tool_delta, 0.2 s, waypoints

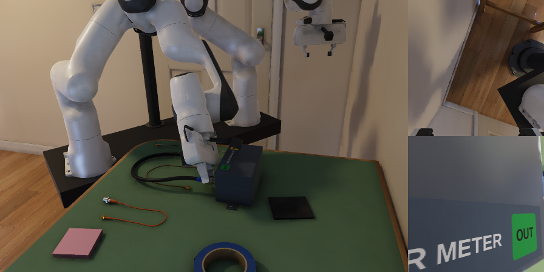R -10 451 706, 20 77 -61, -25 -56 -79, 29. L 444 289 1338, 1 99 -16, -100 0 -5, 80. Camera 495, -2 43 90, 100 4 0

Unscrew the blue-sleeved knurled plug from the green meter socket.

R500502500521500509503 L500500500
